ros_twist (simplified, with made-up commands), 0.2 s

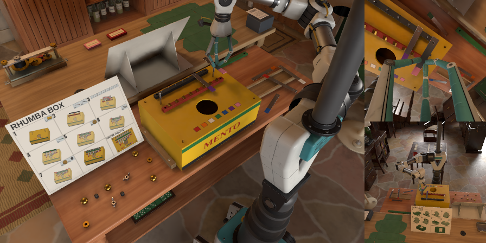R 521 -214 1002, -1 0 -100, -4 -100 1, 6, tips 0 -19 199, 4 3 200, -4 4 199. Base. Camera -116 549 1759, 49 -44 -76, -66 -75 0

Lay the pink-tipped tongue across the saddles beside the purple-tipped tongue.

twist: {linear: {x: 0.006, y: 0.024, z: -0.135}, angular: {x: 0.02, y: -0.01, z: -0.05}}
gripper: {position: 0.018}
thumb: {thumb_x: 0.000, thumb_y: 0.000, thumb_z: 0.000}
index: {index_x: 0.000, index_y: 0.000, index_z: 0.000}
middle: {middle_x: 0.000, middle_y: 0.000, middle_z: 0.000}
cmd_vel: {linear: {x: 0.000, y: 0.000}, angular: {z: 0.00}}
